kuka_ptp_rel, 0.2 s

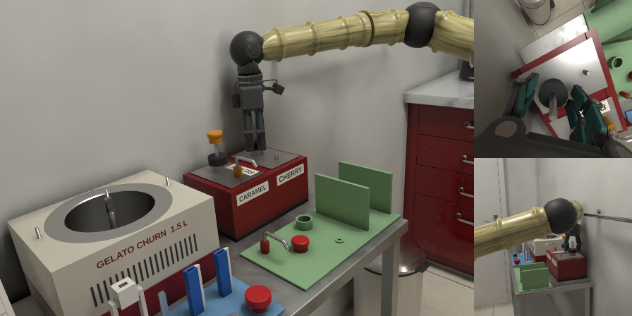R joints 107 18 81 83 107 88 -159, 804 63 168, 0 0 -100, -67 74 0, 61. Torso joints 474. Camera 117 805 496, 67 -65 -34, -72 -69 -10

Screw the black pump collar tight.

PTP_REL {A1 -0.20, A2 -0.05, A3 0.16, A4 -0.15, A5 -0.14, A6 0.09, A7 -2.98}
GRIP(39.6)
